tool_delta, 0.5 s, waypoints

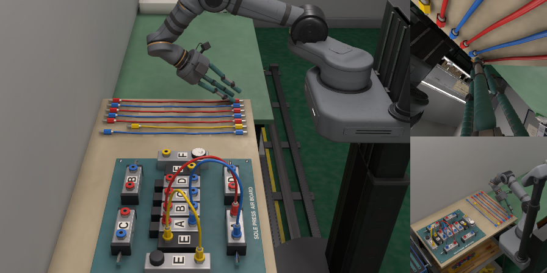R 98 823 1372, 79 62 4, -62 79 -3, 28. Base. Camera 853, 0 59 81, 100 -1 0

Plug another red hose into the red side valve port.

R499508509500500500472 B500500500
